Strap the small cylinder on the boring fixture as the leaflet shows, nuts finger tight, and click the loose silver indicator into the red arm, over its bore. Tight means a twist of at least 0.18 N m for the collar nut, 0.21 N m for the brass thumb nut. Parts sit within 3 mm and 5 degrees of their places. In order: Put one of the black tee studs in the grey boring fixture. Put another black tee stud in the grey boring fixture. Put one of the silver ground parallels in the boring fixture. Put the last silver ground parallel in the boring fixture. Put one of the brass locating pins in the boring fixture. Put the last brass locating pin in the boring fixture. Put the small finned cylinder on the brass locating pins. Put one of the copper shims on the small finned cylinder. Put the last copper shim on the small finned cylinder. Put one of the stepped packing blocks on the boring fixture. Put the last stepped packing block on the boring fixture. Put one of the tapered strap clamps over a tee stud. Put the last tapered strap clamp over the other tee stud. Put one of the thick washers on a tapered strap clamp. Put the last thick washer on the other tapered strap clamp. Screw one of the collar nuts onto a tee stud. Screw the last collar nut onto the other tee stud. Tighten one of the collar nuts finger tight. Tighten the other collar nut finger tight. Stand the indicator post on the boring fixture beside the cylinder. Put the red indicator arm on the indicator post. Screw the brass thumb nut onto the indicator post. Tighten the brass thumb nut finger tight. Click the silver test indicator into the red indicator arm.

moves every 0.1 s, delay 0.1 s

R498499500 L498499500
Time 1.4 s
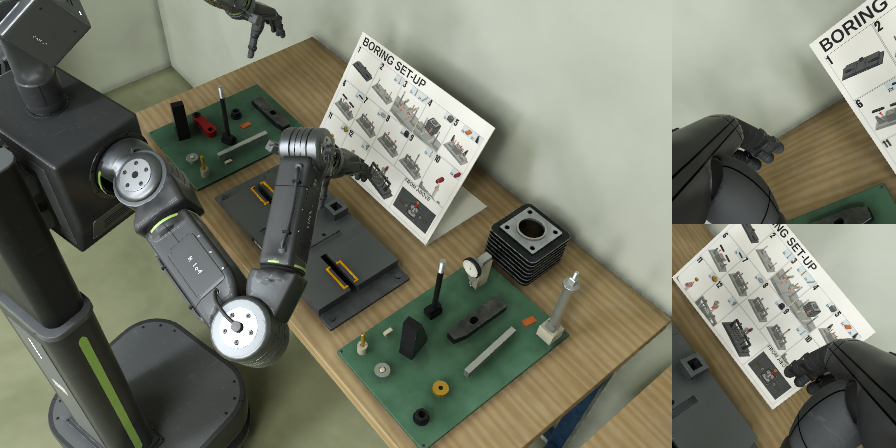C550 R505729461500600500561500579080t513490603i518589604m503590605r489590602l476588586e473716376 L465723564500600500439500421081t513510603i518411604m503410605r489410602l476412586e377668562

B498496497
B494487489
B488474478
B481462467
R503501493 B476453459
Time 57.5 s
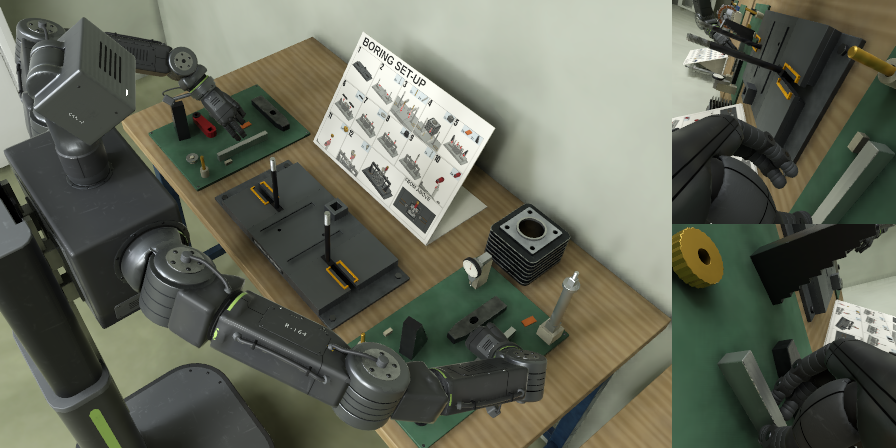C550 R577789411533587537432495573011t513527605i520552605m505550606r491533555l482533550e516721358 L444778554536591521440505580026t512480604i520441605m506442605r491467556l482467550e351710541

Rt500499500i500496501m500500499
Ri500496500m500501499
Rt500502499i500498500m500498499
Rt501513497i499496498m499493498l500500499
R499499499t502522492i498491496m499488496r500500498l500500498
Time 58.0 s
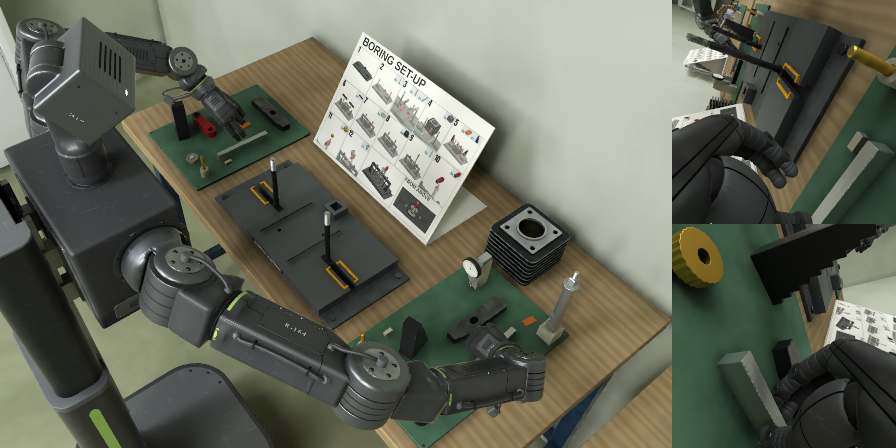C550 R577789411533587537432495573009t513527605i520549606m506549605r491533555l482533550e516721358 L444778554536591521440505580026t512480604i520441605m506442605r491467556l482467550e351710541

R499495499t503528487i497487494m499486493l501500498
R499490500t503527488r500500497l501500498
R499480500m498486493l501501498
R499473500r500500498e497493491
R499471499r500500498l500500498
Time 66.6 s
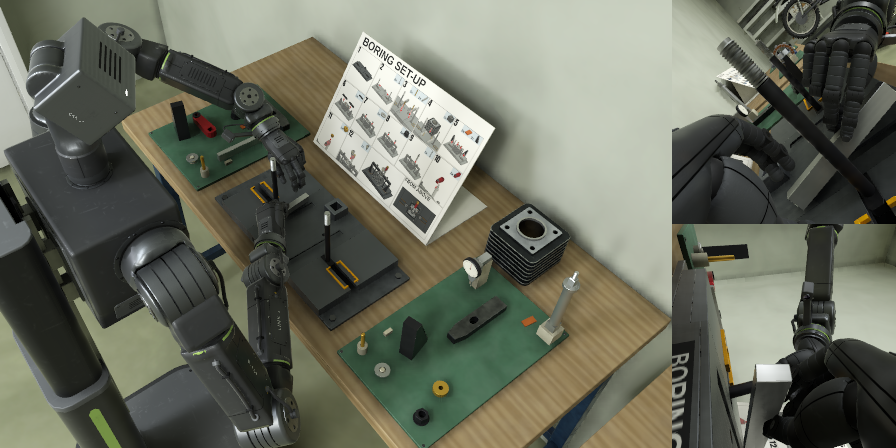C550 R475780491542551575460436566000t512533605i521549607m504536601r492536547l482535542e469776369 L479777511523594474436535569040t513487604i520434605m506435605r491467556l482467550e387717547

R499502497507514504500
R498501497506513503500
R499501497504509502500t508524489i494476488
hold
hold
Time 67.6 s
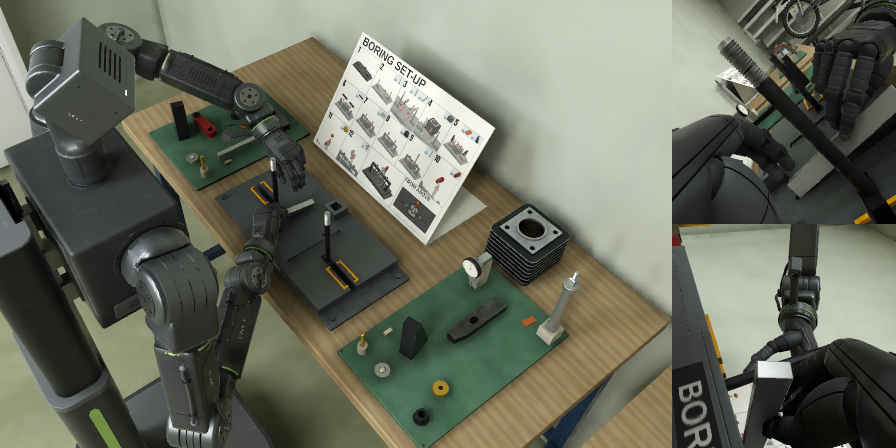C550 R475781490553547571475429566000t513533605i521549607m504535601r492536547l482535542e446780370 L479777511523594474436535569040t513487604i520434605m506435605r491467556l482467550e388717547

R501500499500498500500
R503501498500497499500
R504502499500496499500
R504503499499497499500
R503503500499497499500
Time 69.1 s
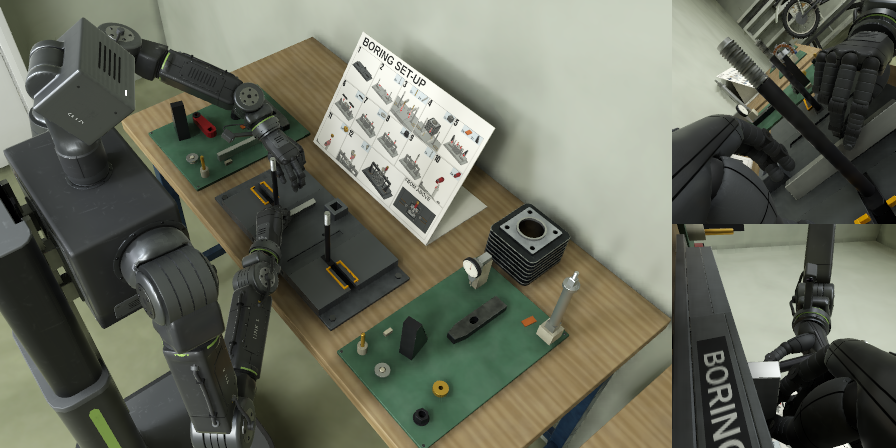C550 R476784490551549571466435568000t513533605i521549607m504535601r492536547l482535542e458779369 L479777511523594474436535569040t513487604i520434605m506435605r491467556l482467550e388717547

R499499500493500495500i495476488m500496498
R499499500492500494500
R498500501491500493500
R497500501490500493500
R497501502490499493500e525495508
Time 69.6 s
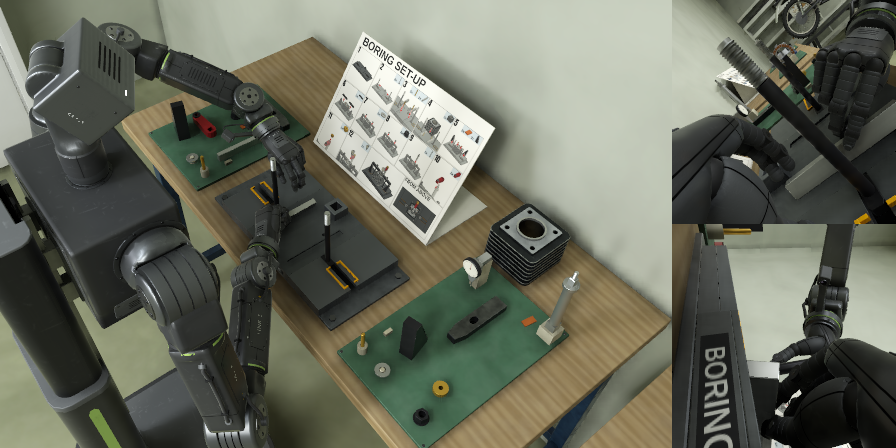C550 R476784491554551566462445574000t514532605i520549607m504534601r492536547l482535542e465778370 L479777511523594474436535569040t513487604i520434605m506435605r491467556l482467550e388717547

R497501501492499495500
hold
R499501499498500498500
hold
R499500499
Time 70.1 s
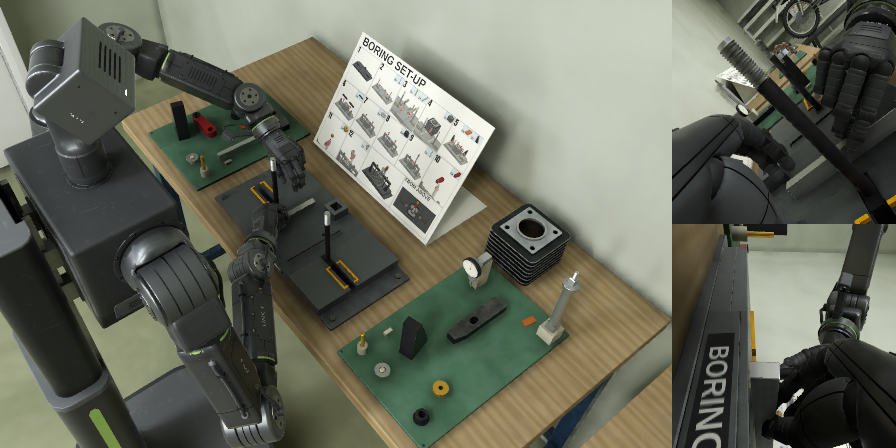C550 R476784491557553562458454578000t513532605i520549607m504534601r492536547l482535542e470777372 L479777511523594474436535569040t513487604i520434605m506435605r491467556l482467550e388717547

hold
R500499499t508524489
hold
hold
hold
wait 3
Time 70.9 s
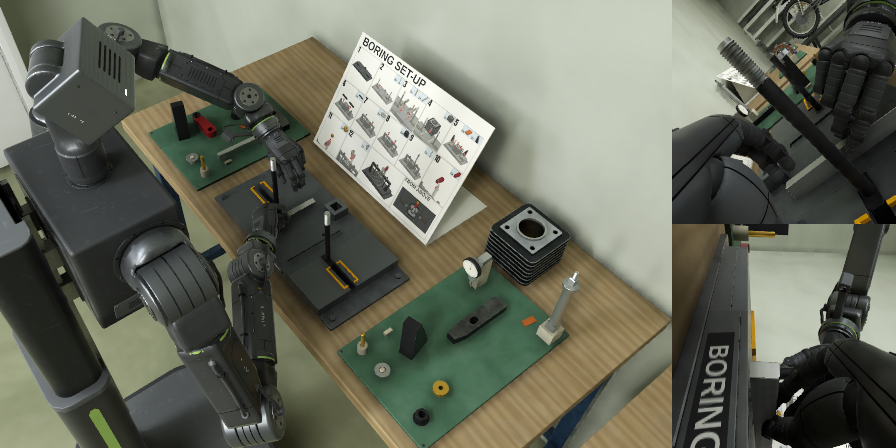C550 R476784491557553562458454578000t513532605i520549607m504534601r492536547l482535542e470777372 L479777511523594474436535569040t513487604i520434605m506435605r491467556l482467550e388717547

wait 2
R499500499t504512496i498487495m500499499 L495499505502500500500t500494500i500505500m500505500
R499501499500499500500t500501500i500499500m500499500 L489498512505499499500
Rt500499500i500501500m500501500 L479496524509499498500i500505500
Rt500498500i499501500m500502500 L470494535513499497500t500499500i500501500m500501500
Rt500498500i499501499m500503500 L462493545516499496500t500494499i500503500m499503500r500499499l501500499e457485500
Rt500497499i499502499m500503500 L458493550517500496500t499500500i500501500m499500500r500499500l501500500e454484498
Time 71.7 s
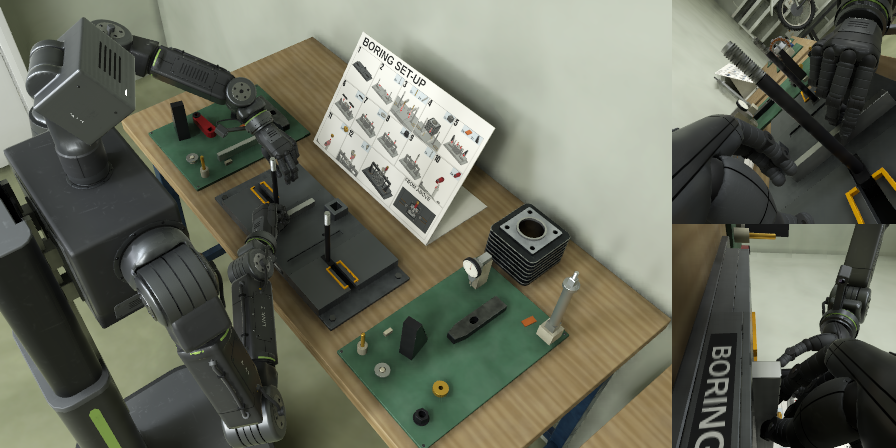C550 R475784491557553563457454578001t513531605i520552607m504535601r492536547l482535542e470776372 L472776519525595483436529571030t513482604i520439605m506439605r491467556l482467550e378714548

Rt500493500i499506499m499513503r500500501l500499503 L456492552518500496500t500496499i500503499m500502499r500500499
Rt499490499i500509498m500519503r500498505 L455493553519501496500t500501500i500501500m500501500r500500501
Rt499492500i500506499m501517504l501498505 L454493553519501495500t500497500i500502500m500502500r500501500
Ri501501500m501511502r500499503l500500503 L455494553519501495500t501493499i500503500m500503500r500500498l500500498
Rt500496500m501505501r500500502l500500502 L458499549518501495500t500501500i500499500m500500501r500499500l500499500
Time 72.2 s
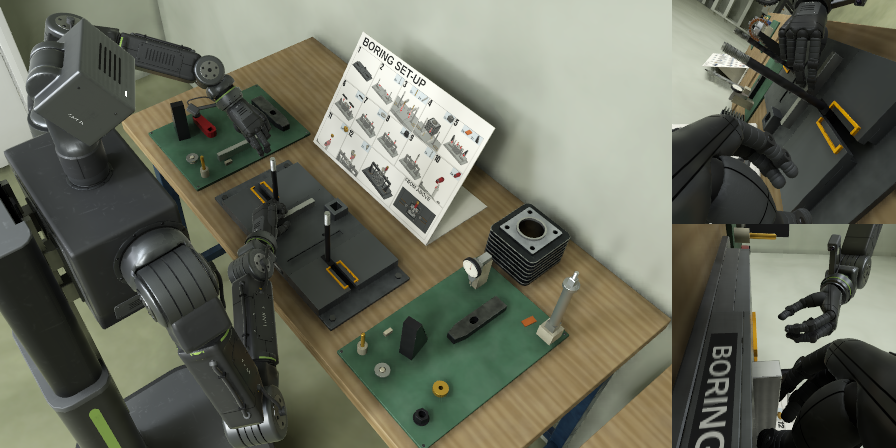C550 R475784491557553563457454578022t512522604i519561605m504554605r492534552l482534547e471777372 L456774540532595507438516577024t513478604i520442605m505442605r492467555l482467550e359710544

Rr500500502l500500501 L463504543516501496500i500499500r500500501l500500501
R498496496t501497500r500499502l500500501 L474512530511501497500t499505501m500498500r500500501
R495493494r500500503l501499502 L485516517
R492488491 L493514507
R491485489500500501500t500501500
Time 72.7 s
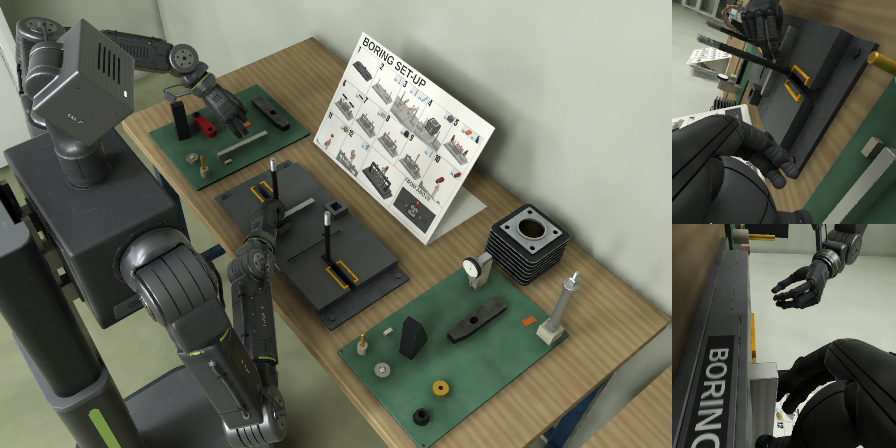C550 R475783490557553563457454578026t513519604i520559606m505558605r492533555l482533549e471777371 L444777554537591521440506579026t512480604i520442605m505441605r492466556l482467550e352710542

R492478490497498503500
R494473491493497505500
R497466495488495508500
R499462496484493510500
R499459498482492512500
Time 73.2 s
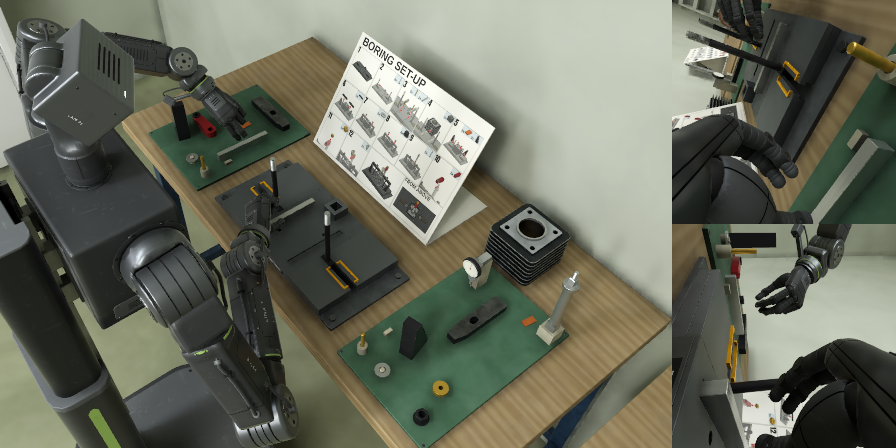C550 R472774487552561560458457580025t513520604i520559606m505558605r492534556l482533550e481773374 L444778554536591522439505579026t512480604i520442605m505441605r492466555l482467550e352710542

R499459497481492512500
R498463497483493511500
R498469497485494509500
R499479498
hold
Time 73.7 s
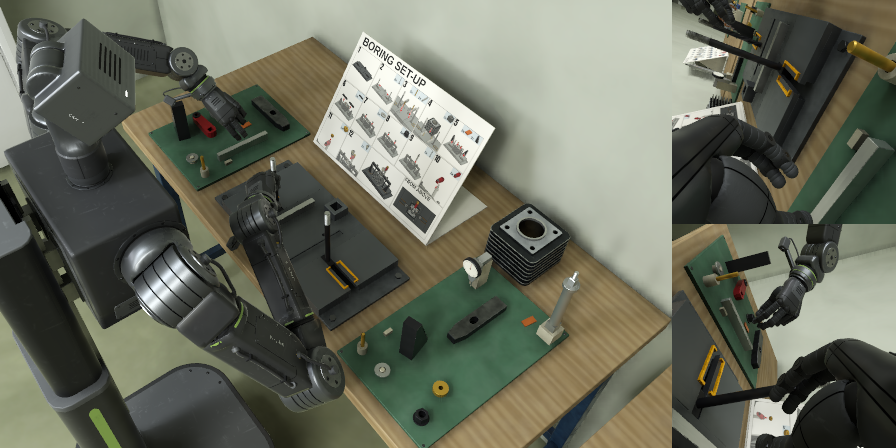C550 R471761487537579548455469584025t513520604i520559606m505558605r492534556l482533550e496765387 L444778555536591522439505579026t512480604i520442605m505441605r492466555l482467550e352710542

hold
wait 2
R500499499
hold
hold
L501499498
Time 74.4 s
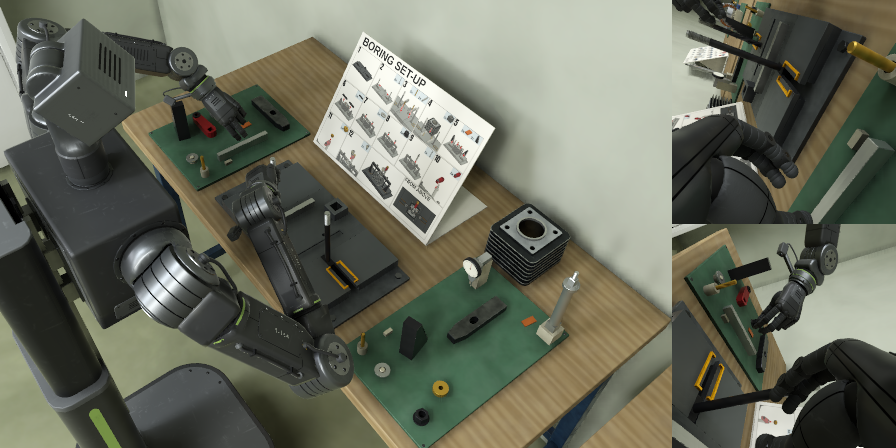C550 R471759487535581547455471584025t513520604i520559606m505558605r492534556l482533550e498764389 L444778555536591522439505579026t512480604i520442605m505441605r492466555l482467550e352710542

hold
hold
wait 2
R504495494499502501500
R511491489497504502500e508490496
R523482479495508504500e521478490
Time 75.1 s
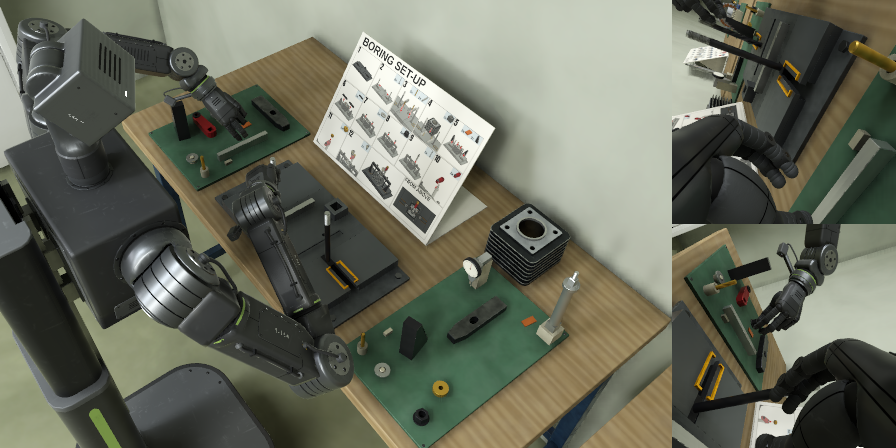C550 R472758486535582546456471585025t513520604i520559606m505558605r492534556l482533550e498763388 L444778554536591522439505579026t512480604i520442605m505441605r492466555l482467550e352710542

R534476470493512506500e536460482
R544472463491515507500e546443472
R550471459490517509500e547430463
R553471456490518510500e540423454
R553471453491520511500e527426447
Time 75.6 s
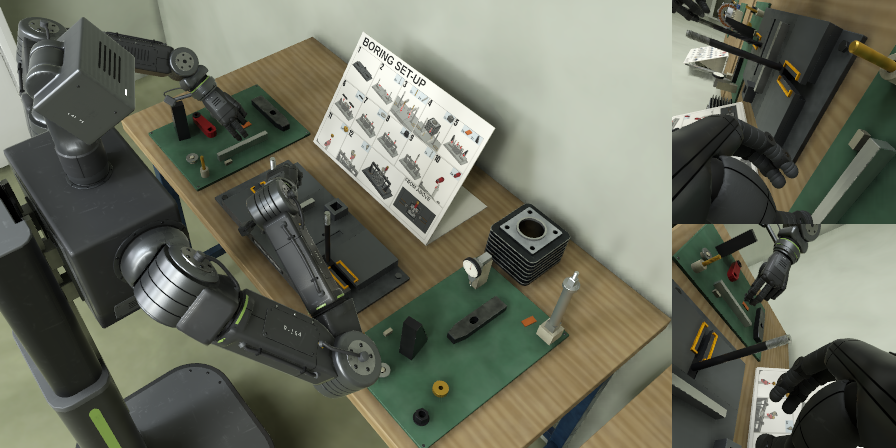C550 R486750474534588532472477593025t513520604i520559606m505558605r492534556l482533550e513743378 L444778554536591522440505579026t512480604i520442605m505441605r492466555l482467550e352710542

R552471452492520511500e514436445
R552471451493520511500e502447445
R553472452493520512500e495456449
R554472452494520512500e489463453
R554472453495520513500e486467457 L500499499
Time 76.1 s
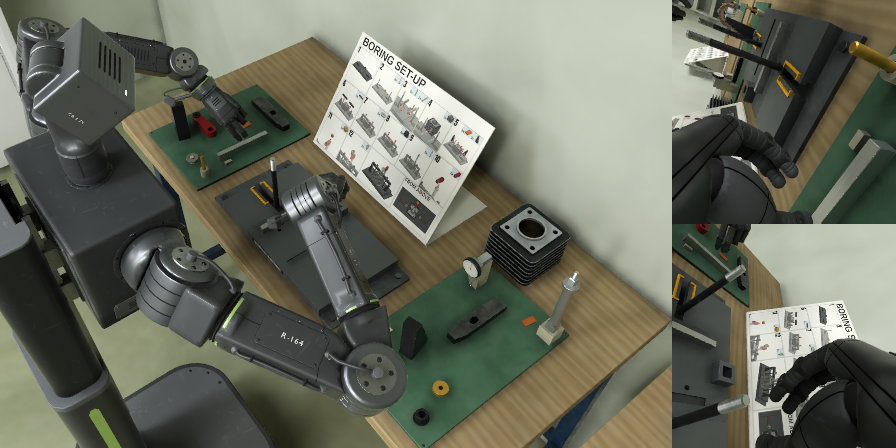C550 R506740456527595514500486599025t513520604i520559606m505558605r492534556l482533550e516722357 L444778554536591522439505579026t512480605i520442605m505441605r492466555l482467550e352710542

R553473453495520513500
R553473453496520513500
R553473453496520513500
R552474453497520513500
R549475455498520512500
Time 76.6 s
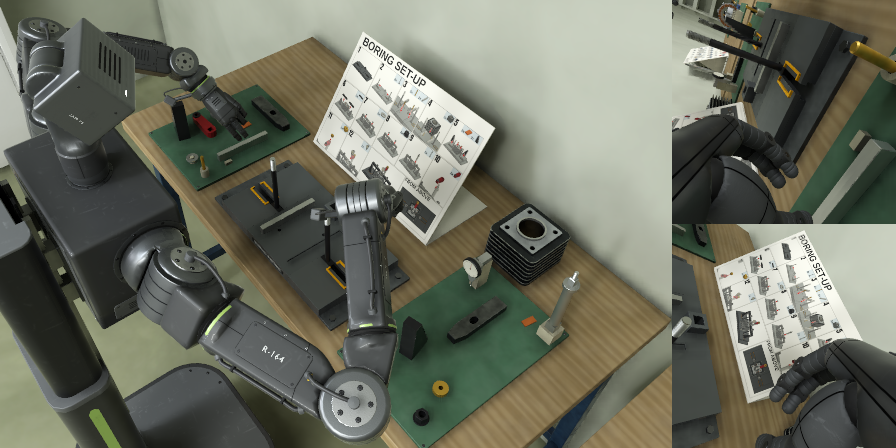C550 R527730438511599503528494596025t513520604i520559606m505558605r492534556l482533550e510712344 L444778554536591522439505579026t512480604i520442605m505441605r492466555l482467550e352710542

R541480463499516510500
R530485472499512507500
R518491483499507504500
hold
hold
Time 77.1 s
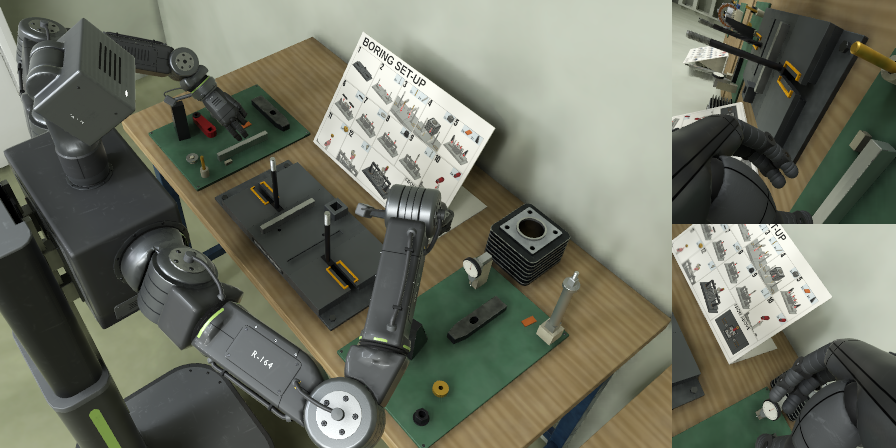C550 R540723426500600500545500589025t513520604i520559606m505558605r492534556l482533550e508709341 L444778554536591522439505579026t512480604i520442605m505441605r492466555l482467550e352710542

R500499499500501500500
hold
hold
R496505498500498500500t500502500i500498499m500499500 L499506499
R492512495500496500500t500504499i500496499m500498499r500500499 L499514499501501500500
